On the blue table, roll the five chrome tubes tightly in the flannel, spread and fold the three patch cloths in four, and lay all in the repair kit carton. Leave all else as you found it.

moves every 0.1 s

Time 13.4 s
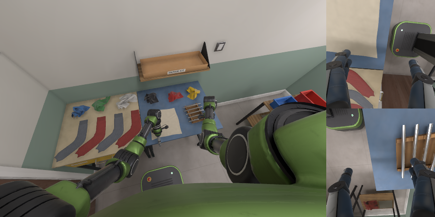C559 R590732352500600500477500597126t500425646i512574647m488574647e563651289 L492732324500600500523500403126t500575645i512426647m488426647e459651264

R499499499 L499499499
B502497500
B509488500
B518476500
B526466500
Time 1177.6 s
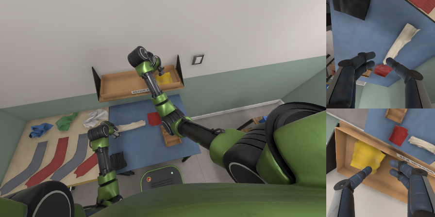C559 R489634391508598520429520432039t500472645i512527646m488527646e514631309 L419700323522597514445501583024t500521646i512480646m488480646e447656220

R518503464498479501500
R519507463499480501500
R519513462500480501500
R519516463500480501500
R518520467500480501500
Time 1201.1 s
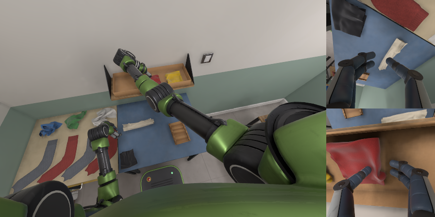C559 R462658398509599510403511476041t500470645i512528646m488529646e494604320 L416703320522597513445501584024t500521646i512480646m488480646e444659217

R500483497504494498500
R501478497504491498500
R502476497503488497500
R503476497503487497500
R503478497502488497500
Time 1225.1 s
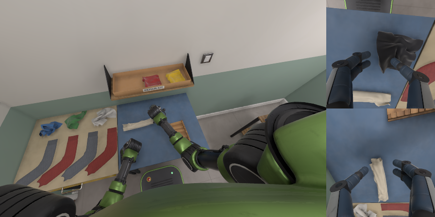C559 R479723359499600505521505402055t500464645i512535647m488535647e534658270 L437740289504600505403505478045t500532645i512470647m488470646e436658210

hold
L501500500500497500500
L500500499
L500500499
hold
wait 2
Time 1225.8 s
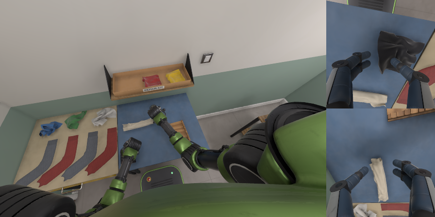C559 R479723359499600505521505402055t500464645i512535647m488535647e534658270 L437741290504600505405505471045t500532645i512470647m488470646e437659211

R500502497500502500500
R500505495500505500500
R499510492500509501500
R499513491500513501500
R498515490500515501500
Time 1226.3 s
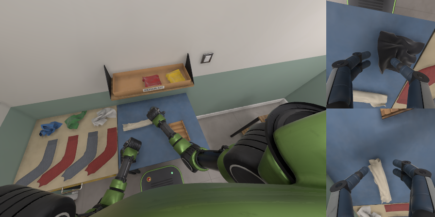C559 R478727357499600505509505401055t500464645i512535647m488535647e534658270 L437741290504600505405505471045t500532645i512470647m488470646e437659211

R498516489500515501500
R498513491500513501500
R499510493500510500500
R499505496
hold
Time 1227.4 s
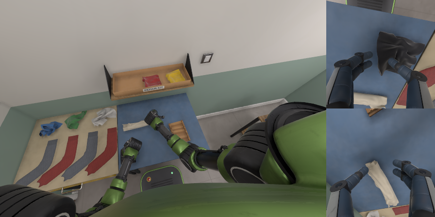C559 R481728356499600505493505400055t500464645i512535647m488535647e535654272 L440739291503600503404504471035t500526644i512474646m488474646e440655214

L500511497497500504500t500502501i500499500m500499500
L500513497497500504500m500499501
L499514498498500504500
L499514498498500503500i500498501
L499513499
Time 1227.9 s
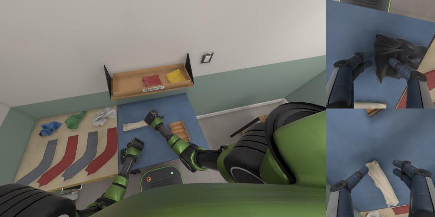C559 R478732354499600505494505400055t500464645i512535647m488535647e532657270 L436748289497600499405497470037t500528645i512473646m488473647e437659216

L499512499
L499510499
L499507499
L500504499
hold
hold
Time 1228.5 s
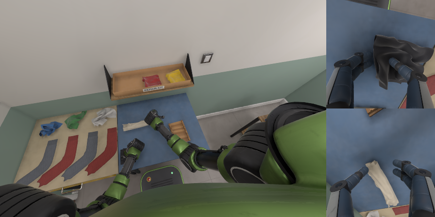C559 R481728356499600505493505400055t500464645i512535647m488535647e535654272 L439748290497600499404497471037t500528645i512473647m488473647e440656220

hold
L499501499t500496500i500504500m500504500
L497501498i500505500m500505500
L496501498t500496500
L496501498t500496500i500505500m500505500
L497501498t500496500i500505500m500505500
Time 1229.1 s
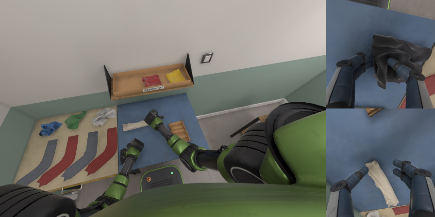C559 R481728356499600505493505400055t500464645i512535647m488535647e535654272 L438748290497600499404497471028t500523645i512478647m488478647e440656219

L497501498t500496500i500505500m500505500
L497501498t500496500i500505500m500505500
L496501498t500496500i500505500m500505500
L496501498t500496500i500505500m500505500
L496501497t500497501i500505500m500505500
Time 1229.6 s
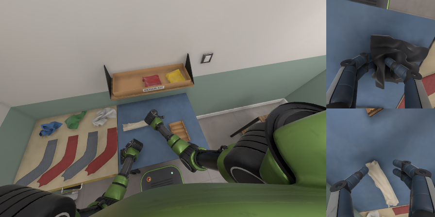C559 R481728356499600505493505400055t500464645i512535647m488535647e535654272 L436748290497600499404497471015t500517645i512484647m488485647e441656219

L497501497t500497501i500505500m500505500
L497501497t500497501i500505500m500505500
L497501498t500496501i500506500m500505500
L497501498t500496501i500506500m500505500
Lt500495500i500506499m500506499
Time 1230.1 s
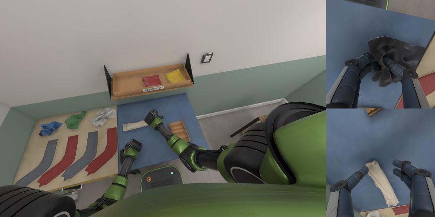C559 R481728356499600505493505400055t500464645i512535647m488535647e535654272 L435748289497600499404497471005t500512646i512490647m488490647e441656218

Lt500494499i500507499m500507499
Lt500499499i500507499m500507499
Li500507499m500503499
Li500507499m500502499
L499502498t500492497i500506497m500507497
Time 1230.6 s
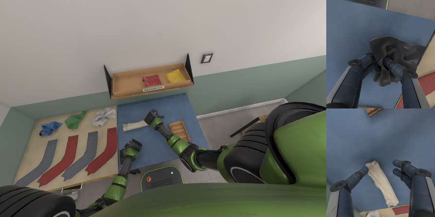C559 R481728356499600505493505400055t500464645i512535647m488535647e535654272 L435748289497600499404497471001t500512646i512494648m488492647e441656218

Lt500482492i500513493m500515493
Lt500473485i500520488m500522488
Lt500472483i500522487m500524487
hold
Lt500475485
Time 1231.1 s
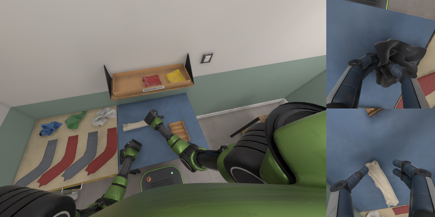C559 R481728356499600505493505400055t500464645i512535647m488535647e535654272 L435748289497600499404497471000t500508644i512496646m488494646e441656218

Li500521488
hold
L501500498
L501498499501500500500
L501495499
L501492499502501499500
L502489499
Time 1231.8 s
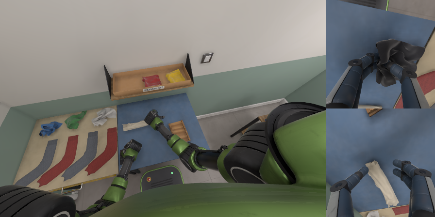C559 R478732354499600505494505400055t500464645i512535647m488535647e532657270 L432750287498600500404498471000t500507644i512496646m488495646e438659215

L503487499502501499500
L503487499502501499500
L503488499502501499500
L502490500
L502492500
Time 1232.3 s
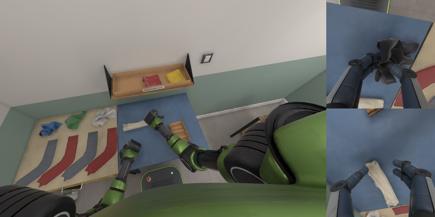C559 R481728356499600505493505400055t500464645i512535647m488535647e535654272 L436742289499600503404500472000t500507644i512496646m488495646e440655213

L501495500
L501497499
hold
L501499499501500500500
hold
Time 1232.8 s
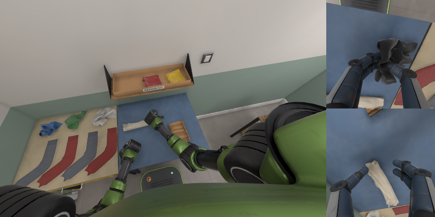C559 R478732354499600505494505400055t500464645i512535647m488535647e532657270 L433744288499600503404500472000t500507644i512496646m488495646e437659211

hold
L500497500
L500494500
L501490500500501500500
L501487499
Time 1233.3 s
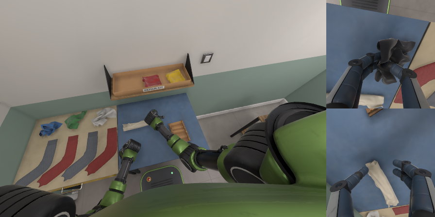C559 R478732354499600505494505400055t500464645i512535647m488535647e532657270 L433742288499600504404500473000t500507644i512496646m488495646e437658210

L501483500
L501482500501500500500
L502481501
L502481500501501500500
L501482500
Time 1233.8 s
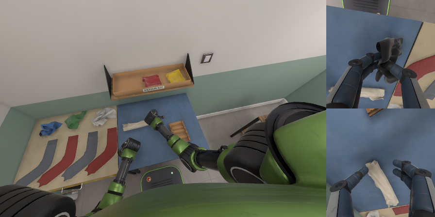C559 R481728356499600505493505400055t500464645i512535647m488535647e535654272 L437730290499600505403501474000t500507643i512496646m488495646e439654210

L501483500
L501487500
L501490500
L501494500
hold
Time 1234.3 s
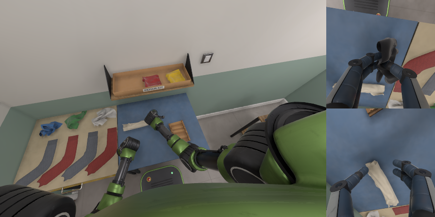C559 R481728356499600505493505400055t500464645i512535647m488535647e535654272 L437726290499600505403501474000t500507643i512496646m488495646e439654209

hold
hold
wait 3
L500496501501501501500
L501492503501501502500
L502486506502502503500
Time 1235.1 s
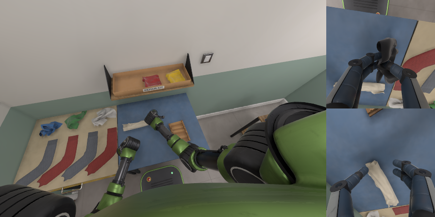C559 R481728356499600505493505400055t500464645i512535647m488535647e535654272 L437724291498600506403500475000t500507643i512496646m488495646e439654209

L502482509502502503500
L502479510503503503500
L502476512503503504500
L503473513503503504500
L503469515503503505500
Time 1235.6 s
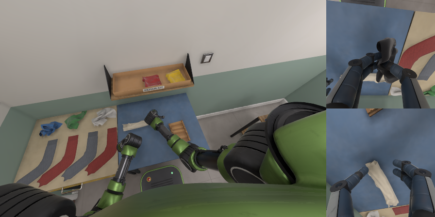C559 R481728356499600505493505400055t500464645i512535647m488535647e535654272 L438714297493599510402495479000t500507643i512496646m488495646e438654211

L503466517503504505500
L503464518504504505500
L503463519504504505500
L502464518503503505500
L502463519503504505500
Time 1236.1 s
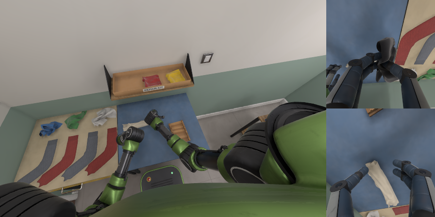C559 R478732354499600505494505400055t500464645i512535647m488535647e532657270 L435702303486598516402489484000t500507643i512496646m488495646e436659214

L502463519503505505500
L503463519503506506500
L503463518503505506500
L502463518503505505500
L502463518503505505500
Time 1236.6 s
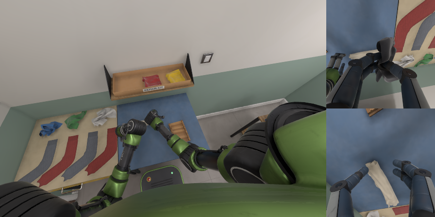C559 R478732354499600505494505400055t500464645i512535647m488535647e532657270 L436686312480596521402482491000t500507643i512496646m488495646e438660222

L502463518503505505500
L502463518503505505500
L502463518503505505500
L502462518502505505500
L502463518502504505500
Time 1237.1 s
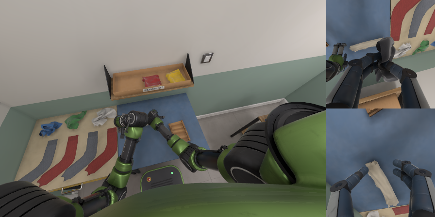C559 R478732354499600505494505400055t500464645i512535647m488535647e532657270 L436670320475593526403475498000t500507643i512496646m488495646e441660232

L502463519503504505500
L501463519503505505500
L501463519503505505500
L501464520503505505500
L501465520503505506500
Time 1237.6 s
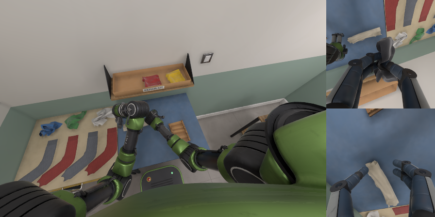C559 R478732354499600505494505400055t500464645i512535647m488535647e532657270 L437654329471590532405468503000t500507643i512496646m488495646e445659243

L501465521503505506500
L500465522502505505500
L500465523501503504500
L499465523500501503500
L499465523500500503500
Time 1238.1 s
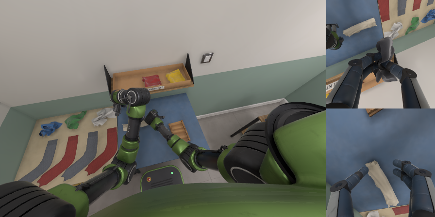C559 R478732354499600505494505400055t500464645i512535647m488535647e532657270 L436639340466588535408462507000t500507643i512496646m488495646e450655257

L499465523500500503500
L498467524500500503500
L498469526499500503500
L497474530499499502500
L497479533498497501500
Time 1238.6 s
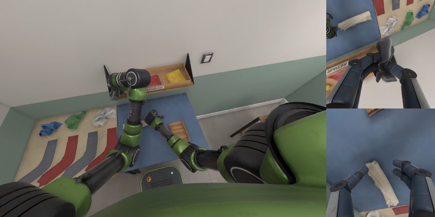C559 R478732354499600505494505400055t500464645i512535647m488535647e532657270 L435625352463587533409458507000t500507643i512496646m488495646e454647273

L496485537498494499500
L495490539498491498500
L494493540498489497500
L494494540498488496500
L494495540498488496500
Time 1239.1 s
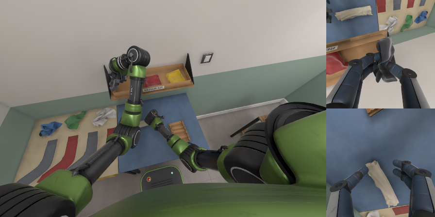C559 R478732354499600505494505400055t500464645i512535647m488535647e532657269 L433622369462589524408462495000t500507643i512496646m488495646e455634290

L494496540498489496500
L494497538499490496500
L494497535499492496500
L494498528499493497500
L496498520499495498500
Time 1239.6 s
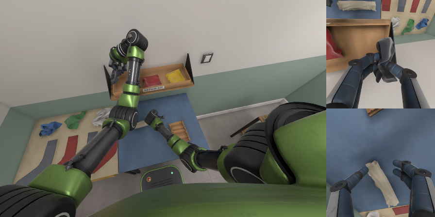C559 R478732353499600505494505400055t500464645i512535647m488535647e532657269 L431621384463592516407466484000t500507643i512496646m488495646e454618303

L498498510
L499498503
hold
hold
hold
hold
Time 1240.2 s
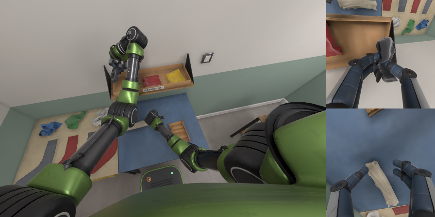C559 R478731353499600505494505400055t500464645i512535647m488535647e533657269 L430621387464592515407467482000t500507643i512496646m488495646e454615306

hold
hold
L499499498
hold
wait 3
L501502499
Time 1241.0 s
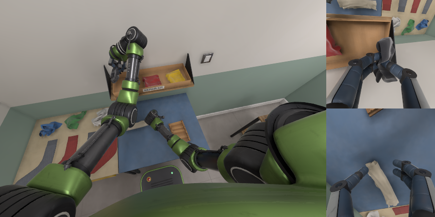C559 R478732353499600505494505400055t500464645i512535647m488535647e533657269 L430621387464592515407467482000t500507643i512496646m488495646e453615306

L502505499500499500500
L503510499
L503513500500498499500
L503515500499498499500
L503517500
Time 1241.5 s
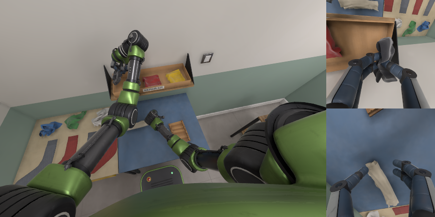C559 R478732353499600505494505400055t500464645i512535647m488535647e532657269 L431626387464592513408467480000t500507643i512496646m488495646e454616305

L503518500499498499500
L503519500
L502518500499498499500
L501518500
L501518499499499500500
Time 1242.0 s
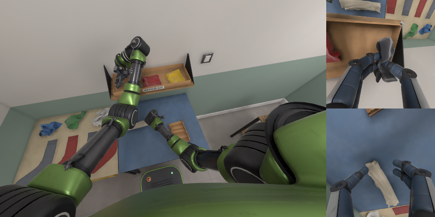C559 R478732353499600505494505400055t500464645i512535647m488535647e532657269 L432635388465593511408468479000t500507643i512496646m488495646e454616305

L500518499499499500500
L501518499
L501518500498500499500
L503518500498500500500
L505517500498499500500
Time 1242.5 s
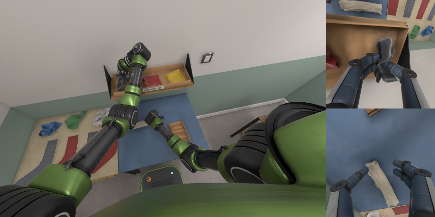C559 R478732353499600505494505400055t500464645i512535647m488535647e532657269 L433643389465593508408467479000t500507643i512496646m488495646e454617305

L509515500
L512513501
L514511502499500501500
L515511502
L515511502499500500500
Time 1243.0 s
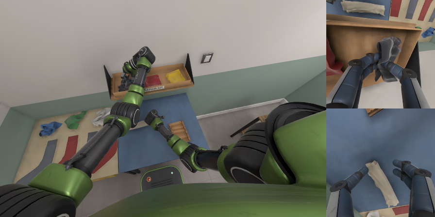C559 R478732353499600505494505400055t500464645i512535647m488535647e532657269 L437649390464593506408466479000t500507643i512496646m488495646e456615306

L514512502499500500500
L513512502
L512513501499500499500
L508514500
L504514499500499497500
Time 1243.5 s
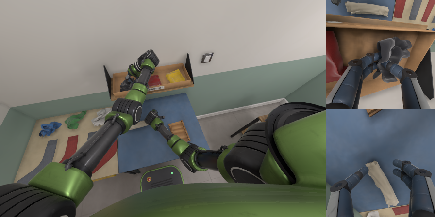C559 R478732353499600505494505400055t500464645i512535647m488535647e532657269 L443655391464593505408466479000t500507643i512496646m488495646e459611307

L501513498
L499509498501500497500
L499505498
hold
hold
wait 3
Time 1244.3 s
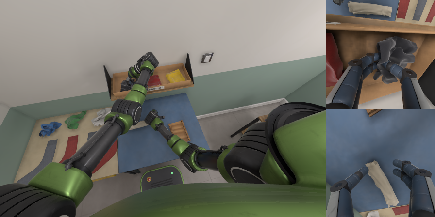C559 R478732353499600505494505400055t500464645i512535647m488535647e532657269 L443659391467594505407469479000t500507643i512496646m488495646e458611307

L501499498t500480488i500517490m500518490
L502499499500500499500t500495496i500503496m500503496
L503499499t500512501i500486500m500486500
L504498499500500499500t500519503i500480501m500481501
L504499499500500499500t500522503i500478501m500479501
L505499499501500498500t500512502i500487501m500488501
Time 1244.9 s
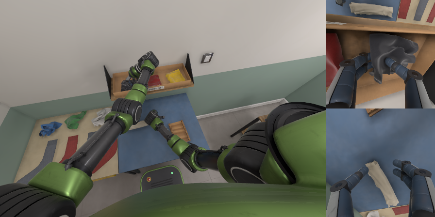C559 R478732353499600505494505400055t500464645i512535647m488535647e532657269 L445659391469595505407470479026t500522645i512479647m488479646e459610307

L505499499t500504500i500495500m500496500
L506499499501500498500
L505499499500500498500i500501500
L505498500500500498500
L505498500500500498500
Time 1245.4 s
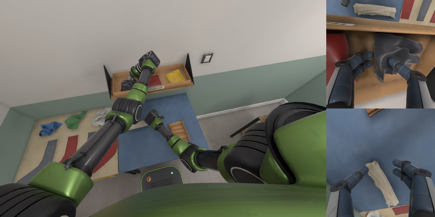C559 R478732353499600505494505400055t500464645i512535647m488535647e532657269 L447659392471596506406473479035t500527645i512475647m488475646e459609308

L506498500501500498500
L505499499501500498500
L504498499
L504496499501501498500
L506492499501502498500
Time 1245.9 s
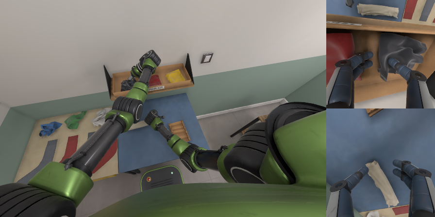C559 R478732353499600505494505400055t500464645i512535647m488535647e532657269 L450658393474596507405476478035t500527645i512475647m488475646e460609308

L506487499501504498500
L506481499501506498500
L505477499501509498500
L503474498500512499500
L501474497500513500500
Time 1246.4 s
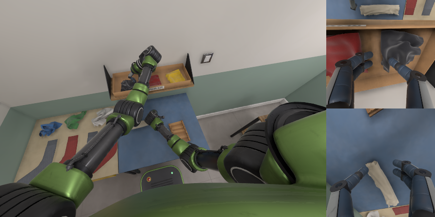C559 R478732353499600505494505400055t500464645i512535647m488535647e532657269 L452651393478597511403479488035t500527645i512475647m488475646e460613306

L500475497500512500500
L500480497500509500500
L500484497500506500500
L500491498
L500496498500502500500
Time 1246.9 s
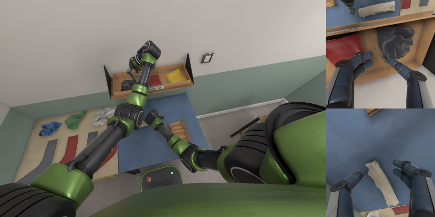C559 R478732353499600505494505400055t500464645i512535647m488535647e532657269 L453642393479597513402479501035t500527645i512475647m488475646e460616304

hold
hold
hold
L496498498499503500500t500505500i500495500m500495500
L492497497499506500500
